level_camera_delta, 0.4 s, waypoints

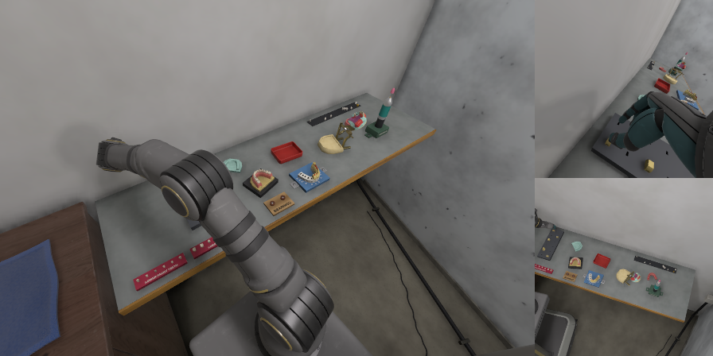R -314 539 544, -22 92 34, 82 -2 57, 12, tips 13 22 104, 12 57 106, 5 36 62. Base. Head -39 48. Camera 608, 0 74 67, 100 0 0

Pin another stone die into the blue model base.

R496541500501501501499t500500500i500500500m500500500 B500500500
